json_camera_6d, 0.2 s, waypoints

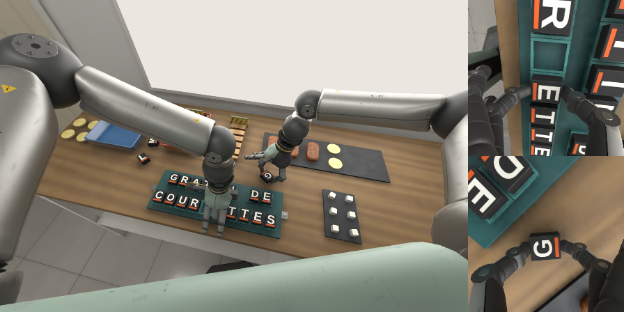R 127 70 708, -22 66 72, -63 -66 41, 35, tips 0 -28 144, 23 101 130, 0 25 146, -23 98 133. L -48 174 617, -5 64 76, 22 -74 64, 35, tips 0 27 144, 23 -78 145, 0 -25 146, -23 -77 145. Base. Camera 639, 0 -59 -81
{"right": {"position": [0.127, 0.070, 0.708], "rotation": [-0.748, 0.359, -0.558, -0.626, -0.662, 0.412], "gripper": 0.035, "thumb": [0.000, -0.028, 0.144], "index": [0.023, 0.101, 0.130], "middle": [0.000, 0.025, 0.146], "ring": [-0.023, 0.098, 0.133]}, "left": {"position": [-0.048, 0.174, 0.617], "rotation": [-0.975, -0.199, 0.102, 0.217, -0.740, 0.637], "gripper": 0.035, "thumb": [0.000, 0.027, 0.144], "index": [0.023, -0.078, 0.145], "middle": [0.000, -0.025, 0.146], "ring": [-0.023, -0.077, 0.145]}, "base": [0.000, 0.000, 0.000]}

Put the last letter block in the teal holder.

{"right": {"position": [0.128, 0.071, 0.708], "rotation": [-0.748, 0.359, -0.559, -0.626, -0.663, 0.412], "gripper": 0.019, "thumb": [0.000, -0.010, 0.138], "index": [0.023, 0.093, 0.136], "middle": [0.000, -0.003, 0.135], "ring": [-0.023, 0.093, 0.137]}, "left": {"position": [-0.047, 0.175, 0.617], "rotation": [-0.975, -0.197, 0.105, 0.218, -0.740, 0.636], "gripper": 0.019, "thumb": [0.000, 0.018, 0.141], "index": [0.023, -0.077, 0.145], "middle": [0.000, -0.009, 0.141], "ring": [-0.023, -0.077, 0.145]}, "base": [0.000, 0.000, 0.000]}
